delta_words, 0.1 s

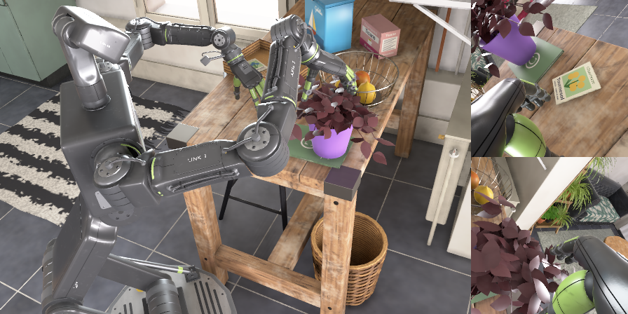R 165 677 1005, 0 100 0, 96 0 29, 96, tips 15 -12 123, 21 106 124, 4 106 125, -13 107 122, -28 104 102. L -47 880 1286, 0 100 2, -70 -1 72, 88, tips 15 5 124, 21 -99 126, 4 -98 125, -13 -99 122, -28 -99 105. Camera 949, -7 66 75, 99 10 0

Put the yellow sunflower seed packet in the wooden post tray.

R right 0 tipaway 0 L right 2 down 12 near 41 tipnear 1 cw 9 close 1t500500500i500500500m500500500r500500500l500500500
